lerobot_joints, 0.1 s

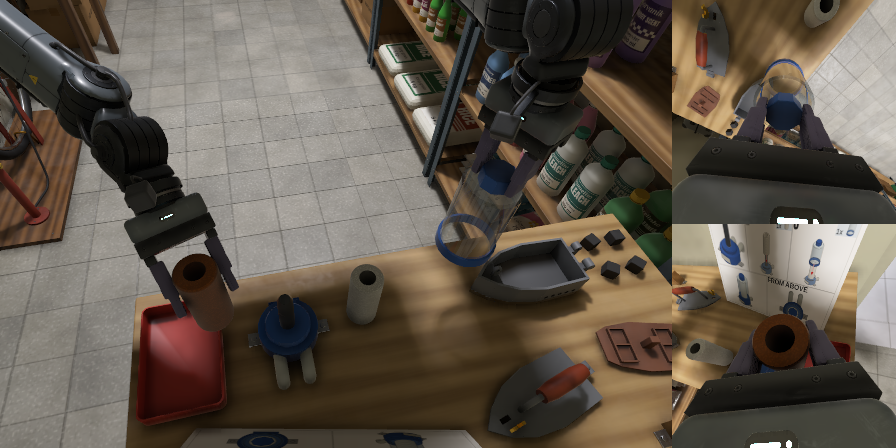R joints -8 43 -54 103 22 -21 -147, 391 -173 227, 76 28 -59, 35 -94 0, 59. L joints -14 5 -7 121 11 -107 113, 343 235 318, 0 0 -100, -90 -43 0, 46. Torso joints 727. Base. Camera 670 -84 710, -58 17 -79, 23 97 4
{"right_j1.pos": -7.8, "right_j2.pos": 43.4, "right_j3.pos": -53.8, "right_j4.pos": 103.3, "right_j5.pos": 22.5, "right_j6.pos": -21.2, "right_j7.pos": -147.0, "right_grip.pos": 63, "left_j1.pos": -13.6, "left_j2.pos": 5.0, "left_j3.pos": -6.7, "left_j4.pos": 120.6, "left_j5.pos": 11.1, "left_j6.pos": -106.9, "left_j7.pos": 112.6, "left_grip.pos": 49, "t1.pos": 726.6, "forward.pos": 0.0, "left.pos": 0.0, "turn_left.pos": 0.0}

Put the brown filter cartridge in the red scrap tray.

{"right_j1.pos": -9.0, "right_j2.pos": 41.3, "right_j3.pos": -52.5, "right_j4.pos": 96.5, "right_j5.pos": 26.2, "right_j6.pos": -18.2, "right_j7.pos": -144.1, "right_grip.pos": 53, "left_j1.pos": -13.5, "left_j2.pos": 5.0, "left_j3.pos": -6.7, "left_j4.pos": 120.6, "left_j5.pos": 11.1, "left_j6.pos": -107.0, "left_j7.pos": 112.7, "left_grip.pos": 39, "t1.pos": 726.7, "forward.pos": 0.0, "left.pos": 0.0, "turn_left.pos": 0.0}
